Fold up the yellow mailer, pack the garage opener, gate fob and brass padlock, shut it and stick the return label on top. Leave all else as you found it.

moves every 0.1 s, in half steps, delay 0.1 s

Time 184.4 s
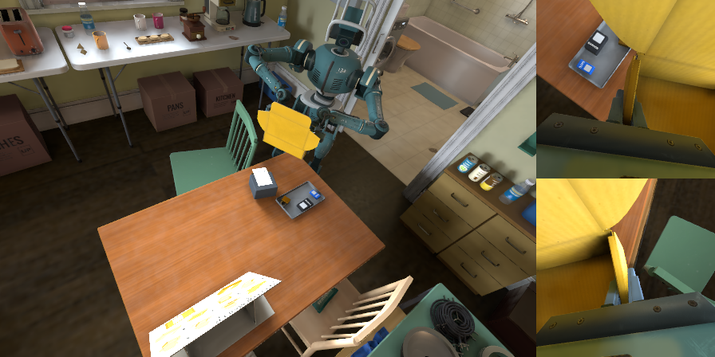C549 R538740530477587457412500547009e508675613 L588739502477587456413502549009e675700520

B518542495
B518543494
B518543494
B518543494
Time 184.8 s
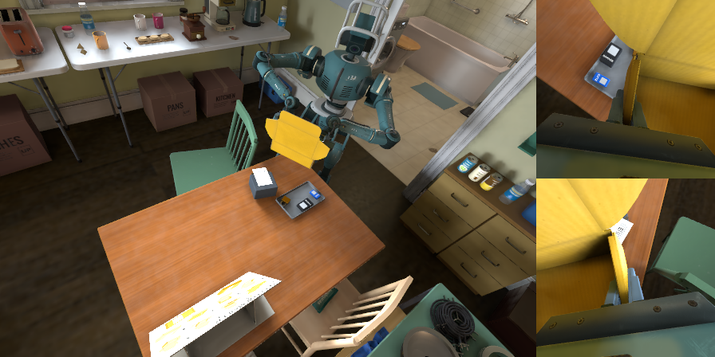C549 R549740516476587457413500549009e520675600 L597739487476587457414502550009e685700504

B518542495
B518542494
B518542494
B518542494
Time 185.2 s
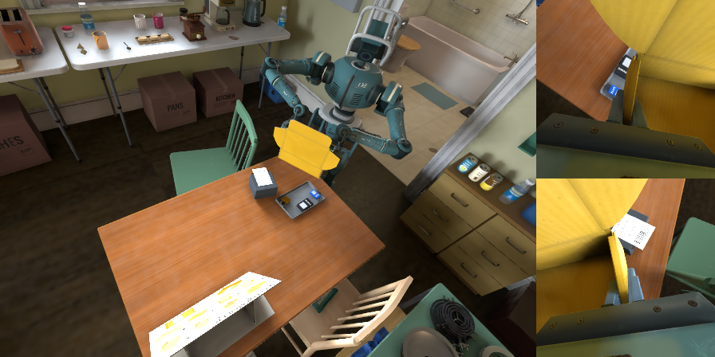C549 R559740502475587457413500550009e531675586 L607739473476587457414502552009e694700488

B518541495
B518541495
B517541495
B517540494
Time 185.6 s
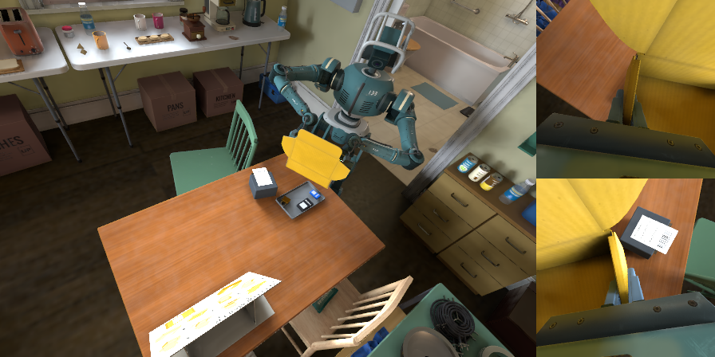C549 R568740488475587458414500551009e542675573 L616739458475587458415501553009e703700472

B517539494
B517539495
B516538495
B516537495
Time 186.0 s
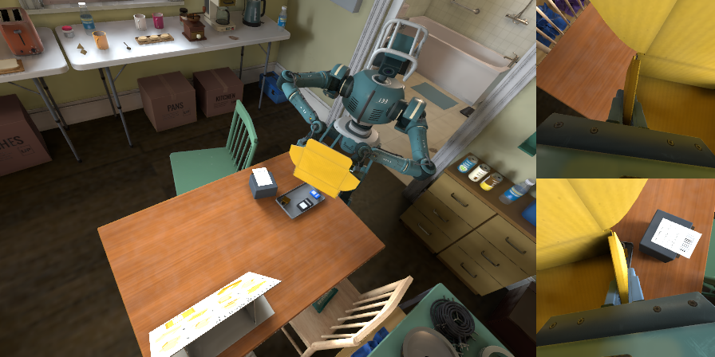C549 R577740475474587458415500553009e552675560 L624739444474587458416502555009e712700456

B515536495
B515536495
B515534496
B515533496
